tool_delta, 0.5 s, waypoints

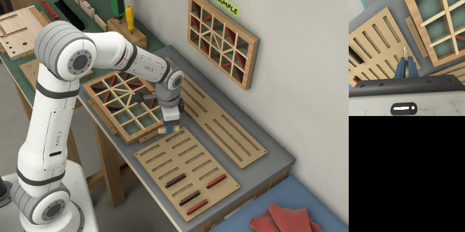R -14 990 826, 0 100 -1, -19 1 98, 7. Camera 1049, 0 75 66, 100 0 0

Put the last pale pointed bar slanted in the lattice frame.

R566607505499500529493
